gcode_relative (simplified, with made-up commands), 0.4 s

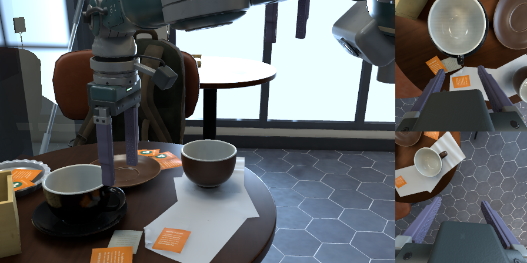R 293 38 990, 0 0 -100, 0 -100 0, 80. L 327 392 810, 1 0 -100, 49 -87 0, 65. Camera -203 704 1089, 70 -63 -34, -67 -75 0

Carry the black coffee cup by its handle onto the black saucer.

T2 G91 G1 X-11.2 Y-6.1 Z30.4 A0.0 B0.0 C0.0 S79.9
